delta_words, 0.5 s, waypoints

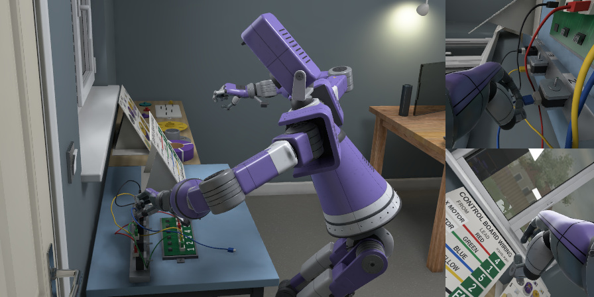R -5 509 2054, -68 70 23, -73 -62 -28, 14, tips 17 27 106, 17 67 108, 7 43 74, -10 40 66. L -271 744 1499, -83 56 2, 10 18 -98, 0, tips 17 -38 107, 19 -51 108, 7 -43 74, -10 -40 66. Base. Camera 843, 1 32 95, 100 -3 0

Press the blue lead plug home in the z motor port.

R left 1 open 1t499500500i500501500m500500500r500500500 L right 2 down 17 near 2 tipright 1t501494496i501508495m500500495r500500495 B500500500
